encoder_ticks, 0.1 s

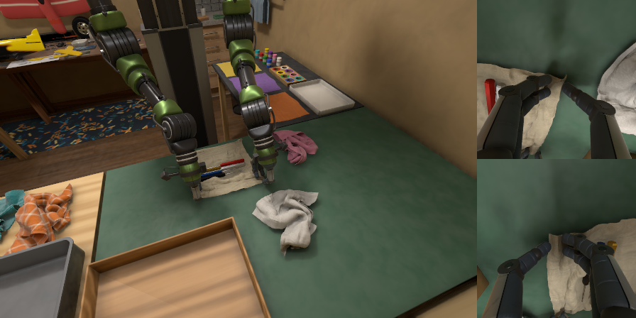R joints -21 9 64 -18 -41 -148, 520 -75 24, -8 0 -100, -100 1 8, 16, tips 0 -17 145, 12 16 147, -12 16 147. L joints -11 9 65 -17 -41 -152, 537 154 25, -8 -1 -100, 99 14 -8, 16, tips 0 17 145, 12 -16 146, -12 -16 147. Torso joints 792. Base. Camera 986 -65 600, -68 21 -70, 32 95 -4
1813,2149,2777,1838,1586,359,16,0,-17,145,12,16,147,-12,16,147,1928,2147,2784,1860,1585,315,16,0,17,145,12,-16,146,-12,-16,147,792,0,0,2048

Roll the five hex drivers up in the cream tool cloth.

1812,2154,2755,1833,1599,368,16,0,-17,146,12,16,147,-12,16,147,1927,2152,2761,1853,1601,324,16,0,17,146,12,-16,146,-12,-16,147,792,0,0,2048
